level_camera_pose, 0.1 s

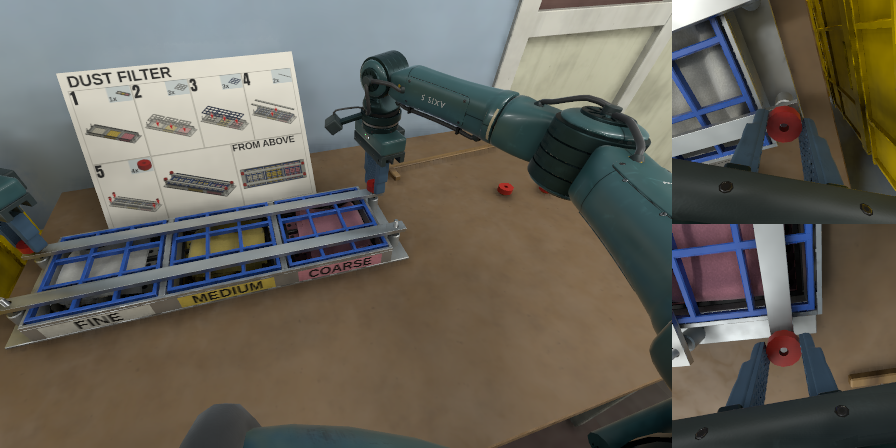R 78 389 542, 1 100 0, -39 1 92, 30. L -508 387 375, 1 100 0, -97 1 26, 30. Base. Head -17 43. Camera 462, 0 68 73, 100 0 0
R520597385501600500461501592030 L373597344501600500403501526030 B500500500 E500500

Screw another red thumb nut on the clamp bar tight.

R520597385501600500461500592015 L373597344501600500421501562020
